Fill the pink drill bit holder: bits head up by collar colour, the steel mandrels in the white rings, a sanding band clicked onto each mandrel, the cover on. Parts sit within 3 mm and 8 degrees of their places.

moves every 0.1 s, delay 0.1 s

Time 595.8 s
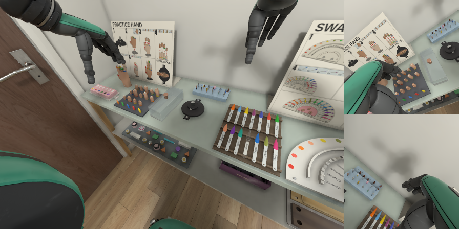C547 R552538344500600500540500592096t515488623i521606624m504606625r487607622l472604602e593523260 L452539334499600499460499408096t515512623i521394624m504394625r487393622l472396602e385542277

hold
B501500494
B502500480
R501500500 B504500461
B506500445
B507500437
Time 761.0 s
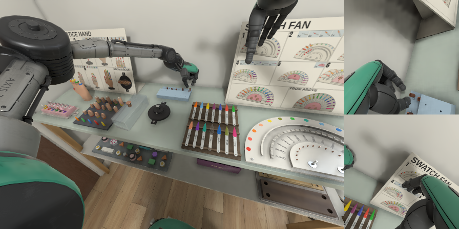C547 R552538344500600500540500592096t515488623i521606624m504606625r487607622l472604602e593523260 L514592388498598519412508453006t515468625i516439626m506456574r490460566l479461559e436519314

L499503501
L499507501
L500510501
L500510501
L500508500
L500505499
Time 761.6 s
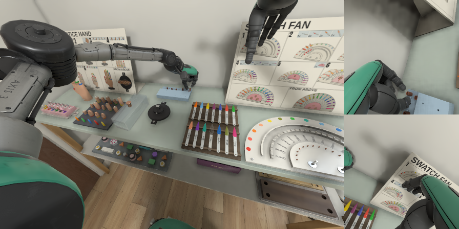C547 R552538344500600500540500592096t515488623i521606624m504606625r487607622l472604602e593523260 L514596389498598519412508453006t515468625i516439626m506456574r490460566l479461559e437521315

L500502499
hold
L500500500t500496500i500504500
Lt500494500i500506500
Lt500494500i501507500
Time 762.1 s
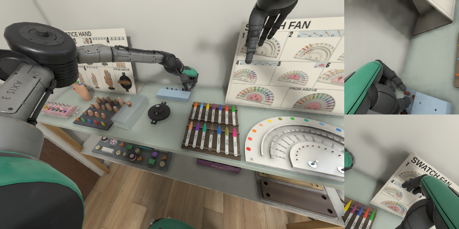C547 R552538344500600500540500592096t515488623i521606624m504606625r487607622l472604602e593523260 L514597389498598519412508453001t515465625i516442626m506456574r490460566l479461559e437521315

Lt500494500i501507500
Lt500494499i501506499
Lt500497499i500504499r500500499
Lm500500499l500500499
Lr500499498
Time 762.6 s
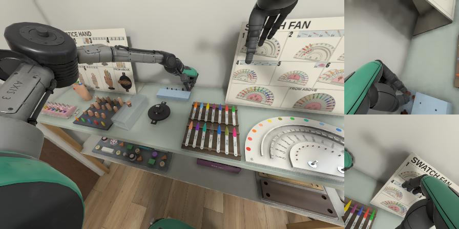C547 R552538344500600500540500592096t515488623i521606624m504606625r487607622l472604602e593523260 L514597389498598519412508453000t515462625i516445626m506456574r490460566l479461559e437521315

Lm500500498
hold
hold
Lt500499500i500501500
Lt500501500i500499500m500500501
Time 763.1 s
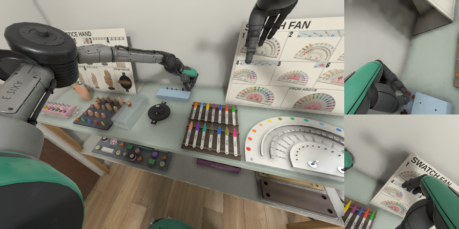C547 R552538344500600500540500592096t515488623i521606624m504606625r487607622l472604602e593523260 L514597389498598519412508453000t515463625i516445626m506456572r490459564l479461558e437521315

hold
Lt500502500i500499500
Lt500502500i499493501
Lt500502499i499494500
Lt500506499i498488499r500500501l500500501
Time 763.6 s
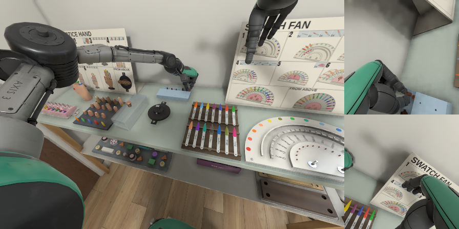C547 R552538344500600500540500592096t515488623i521606624m504606625r487607622l472604602e593523260 L514597389498598519412508453000t515466625i516445626m506456573r490459564l479461558e437521315

Lt500503499i499491499m500500501
Lt500502500
Li500499499r500500501
L500498499
L501496498i500501500
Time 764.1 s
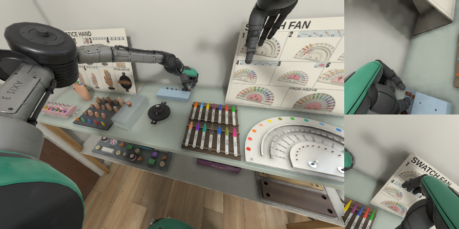C547 R552538344500600500540500592096t515488623i521606624m504606625r487607622l472604602e593523260 L514597389498598519412508453007t515469624i515438625m506456574r490459566l478461559e437521315

L501497497t500499500
L500501498
L500503499
hold
L500500500
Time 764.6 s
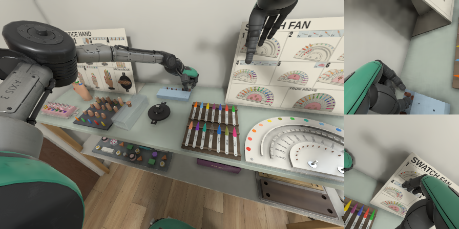C547 R552538344500600500540500592096t515488623i521606624m504606625r487607622l472604602e593523260 L514597388498598519412508453006t515468624i515438625m506456574r490459566l478461559e437521314

Lt500497500i500502500
Lt500495500i500504500
Li500504500
Lt500495500i500505500
Lt500495500i500505500
Li500505500
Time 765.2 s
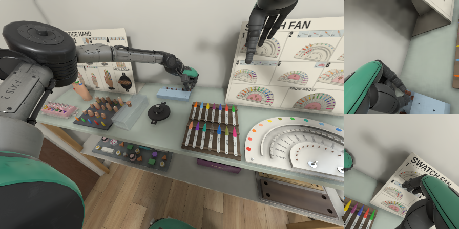C547 R552538344500600500540500592096t515488623i521606624m504606625r487607622l472604602e593523260 L514597388498598519412508453000t515462625i516444626m506456574r490459566l478461559e437521315

Lt500499500i500503500
Lt501499499r500500499
Lm500500499l501500499
Li500501499
Lm500500498r500500499
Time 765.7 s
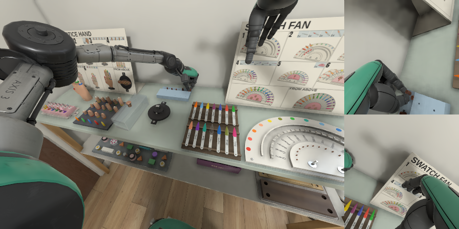C547 R552538344500600500540500592096t515488623i521606624m504606625r487607622l472604602e593523260 L514597388498598519412508453000t515462624i516445626m506456573r490459565l479461559e437521315

Ll500500499
Lt500498500i500501500
hold
Lt500497501i501504500m500500502r500500502l500500502
Lt499500500i501502500
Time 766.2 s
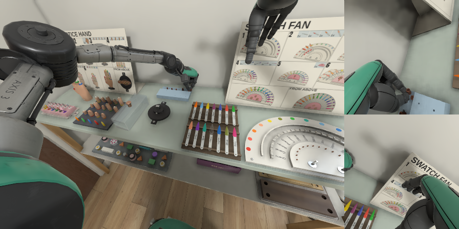C547 R552538344500600500540500592096t515488623i521606624m504606625r487607622l472604602e593523260 L514597388498598519412508453000t515460624i516446626m506456572r490460565l479461558e437521315

Lt500498499i501503499m500500501r500500501l500500501
Lt500497499i500504499m500500499r500500499l501500499
hold
hold
Lt500495499i500502499
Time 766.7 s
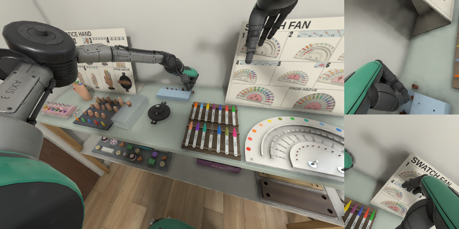C547 R552538344500600500540500592096t515488623i521606624m504606625r487607622l472604602e593523260 L514597388498598519412508453000t515460625i517448626m506456572r490460565l479461558e437521315

Lt500498500i500501500
Lt500503500i499496500m500500501r500500501l500500501
Lt500508500i499491500m500500502
Lt500508499i498489500
Li499493500
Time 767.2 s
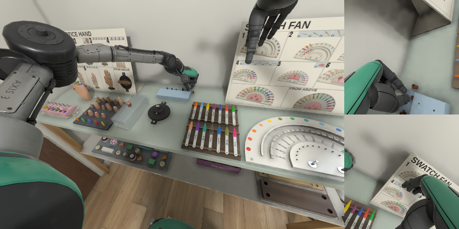C547 R552538344500600500540500592096t515488623i521606624m504606625r487607622l472604602e593523260 L514597388498598519412508453002t515465625i516441626m506456574r490460566l479461559e437521315

hold
hold
L500499500
L499492500500501500500
L498483500500503500500
L489481502500508500500
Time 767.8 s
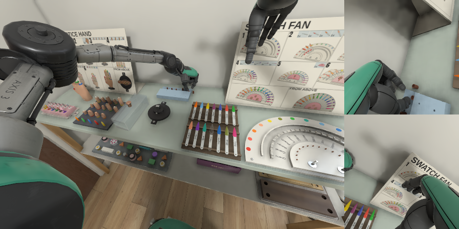C547 R552538344500600500540500592096t515488623i521606624m504606625r487607622l472604602e593523260 L514595388499598519412508454006t515468624i515438626m506456574r490460566l479461559e436520314

L479485504500514500500
L474495505500514500500
L479503504500511500500e489509498
L489506502
L496502501500502500500
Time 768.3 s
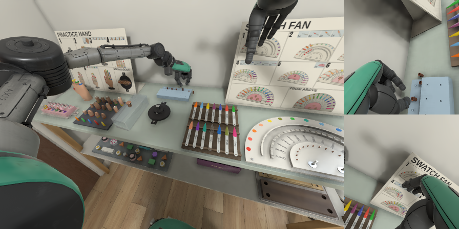C547 R552538344500600500540500592096t515488623i521606624m504606625r487607622l472604602e593523260 L505592390502598519404508471006t515468624i515438626m506456574r490460566l479461559e429525313

L500500499
hold
hold
hold
L500503500
L500507499
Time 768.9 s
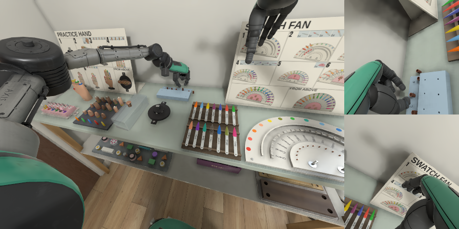C547 R552537344500600500540500592096t515488623i521606624m504606625r487607622l472604602e593523260 L505592390502598519404508472006t515468624i515438626m506456574r490460566l479461559e429526313

L500510499
L500510499
L500508500
L500505500
L500502500
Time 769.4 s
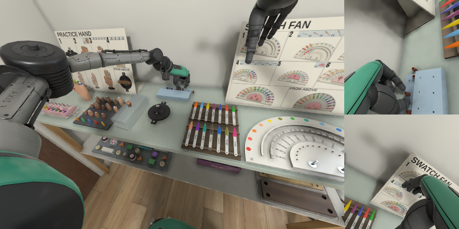C547 R552538344500600500540500592096t515488623i521606624m504606625r487607622l472604602e593523260 L505597389502598519404508472006t515468624i515438626m506456574r490460566l479461559e429528314

hold
hold
Lt500496501i501506500
hold
Lt500495500i501506500
Lt500494500i501506500
